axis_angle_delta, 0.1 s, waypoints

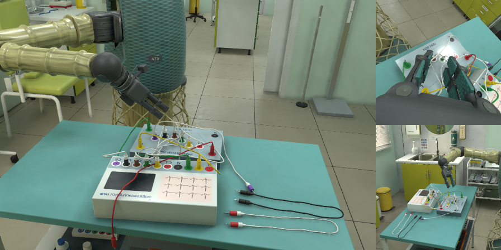R 612 -64 182, -20 66 -72, 96 30 0, 36. Camera 1601 -224 664, -85 23 -48, 25 97 2

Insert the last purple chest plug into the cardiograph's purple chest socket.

position: 3.6 3.8 -0.2; rotation: -0.45 -0.18 0.87 12.6
